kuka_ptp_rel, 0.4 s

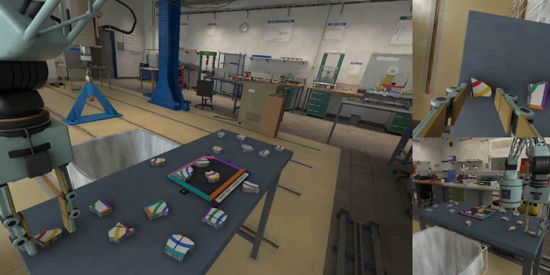R joints -32 62 71 0 47 29, 852 514 885, 0 0 -100, 5 -100 0, 58. Torso joints 223. Camera 423 563 1258, 54 -75 -37, -78 -62 9

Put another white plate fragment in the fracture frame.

PTP_REL {A1 0.01, A2 -0.25, A3 0.64, A4 0.04, A5 -0.81, A6 -0.05}
GRIP(31.9)
